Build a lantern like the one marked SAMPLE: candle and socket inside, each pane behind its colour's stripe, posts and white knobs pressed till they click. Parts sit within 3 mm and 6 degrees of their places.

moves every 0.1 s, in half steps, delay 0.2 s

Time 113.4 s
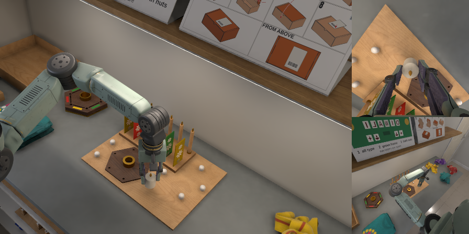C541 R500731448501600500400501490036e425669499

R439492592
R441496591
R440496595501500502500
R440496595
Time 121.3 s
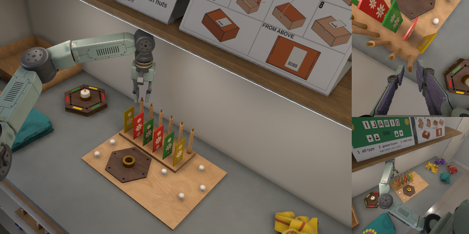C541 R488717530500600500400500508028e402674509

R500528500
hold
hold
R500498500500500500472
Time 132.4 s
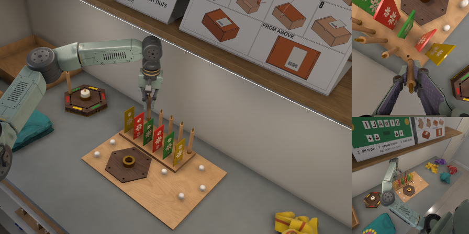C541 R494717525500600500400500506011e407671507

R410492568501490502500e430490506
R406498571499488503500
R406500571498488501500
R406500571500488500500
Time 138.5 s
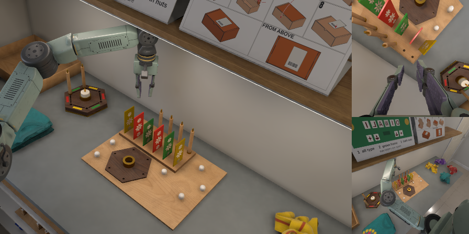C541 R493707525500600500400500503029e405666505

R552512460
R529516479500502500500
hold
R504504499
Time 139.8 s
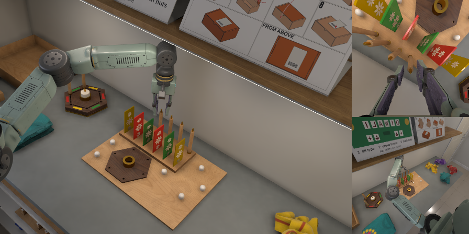C541 R507720514500600500400500508029e419670502

R500528500
R500510500
hold
R500500500500500500471
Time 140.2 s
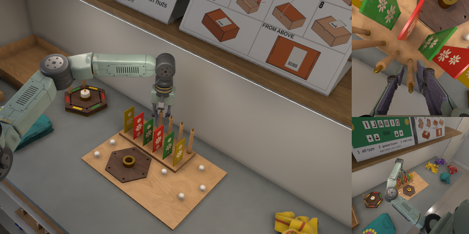C541 R507729514500600500400500508029e418675504

hold
hold
hold
hold
hold
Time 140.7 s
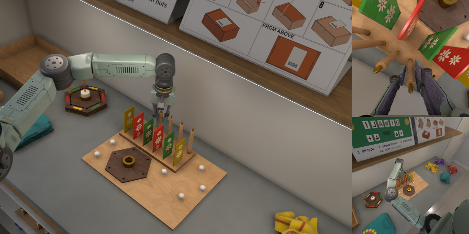C541 R507729514500600500400500508018e418676504

hold
hold
R500496500
R500484500
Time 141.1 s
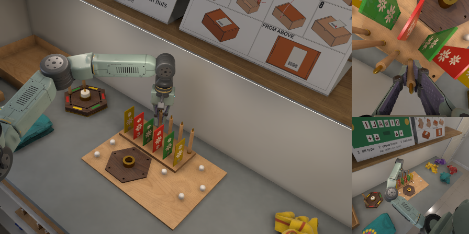C541 R507729514500600500400500508011e418676504

R498466501
R491446505
R481432511
R458436525
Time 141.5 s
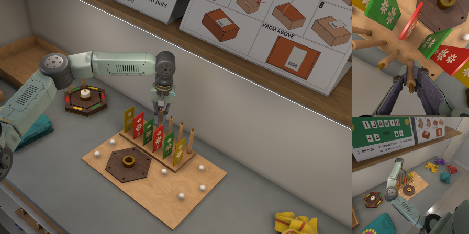C541 R507726514500600500400500508011e418674504

R437452537
R417474548
R406490552
R399498551
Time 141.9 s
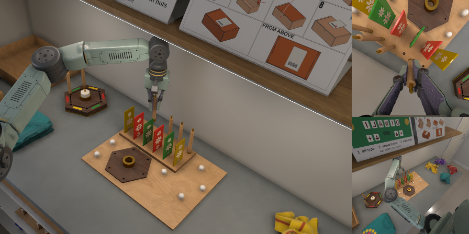C541 R499714519500600500400500508011e411668505

R398502547
R398504542
R397506539
R394506536
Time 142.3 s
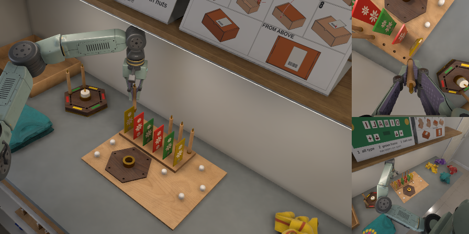C541 R478712530500600500400500508011e392668508

R391504532
R392504532
R392504532e413504482
R394504531e418502478
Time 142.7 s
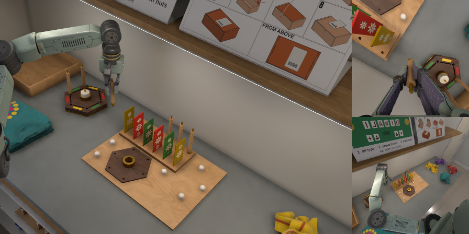C541 R456714537500600500400500508011e372669508

R392504532e421504475
R394506531
R398510530
R417522523
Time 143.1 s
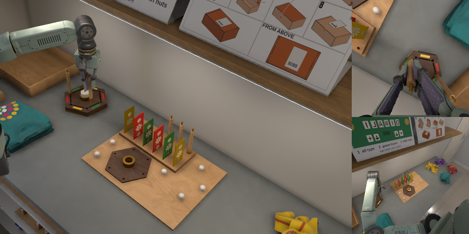C541 R433714544500600500400500508011e353670503

R438536518
R465542510
R483540506
R496522501
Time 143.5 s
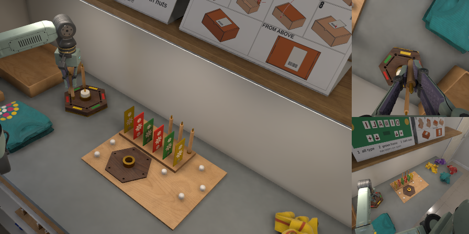C541 R415719549500600500400500508011e341674499

hold
hold
hold
R500502500
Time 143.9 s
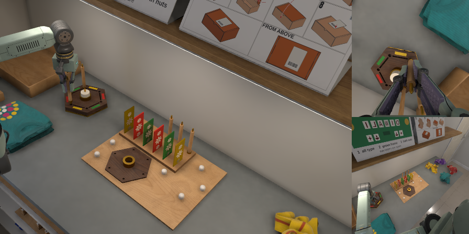C541 R413724549500600500400500508011e339676498

R502504499
R502508499
R500510500
R500514500
R500516500
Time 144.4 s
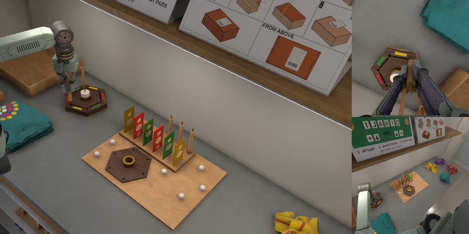C541 R413725549500600500400500508011e339677498

R500516500
R500514500
R500516500
R500520500
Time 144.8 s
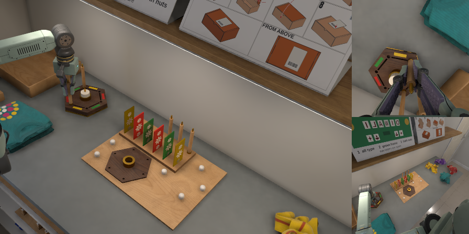C541 R413728549500600500400500508011e339678498

hold
hold
R500510500
R500502500497500499515
R500500500
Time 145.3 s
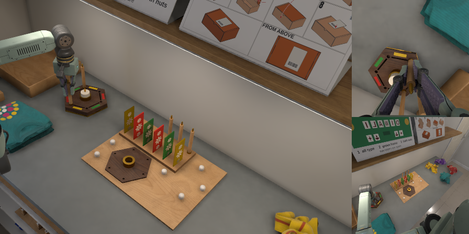C541 R413728549500600501400500508011e339678499

hold
hold
hold
hold
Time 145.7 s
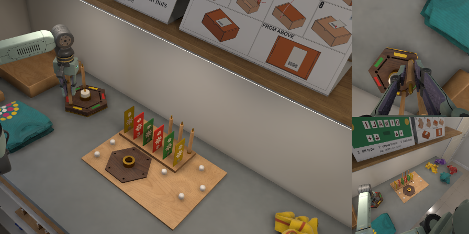C541 R413729549500600499400500508024e339679499

R500496500
R500482500
R500464500
R500436500
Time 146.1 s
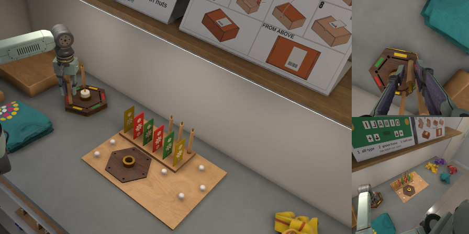C541 R413728549500600499400500508026e339678498

R500414500
R504412499
R513424493500500500503
R531444487
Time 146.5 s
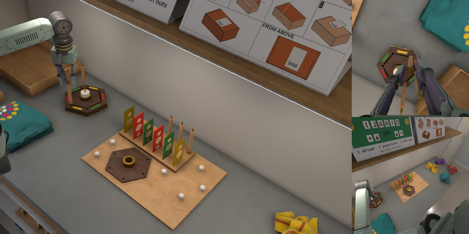C541 R413713549501600500400501508026e341672498

R554464479
R578484468
R593498463
R600506458
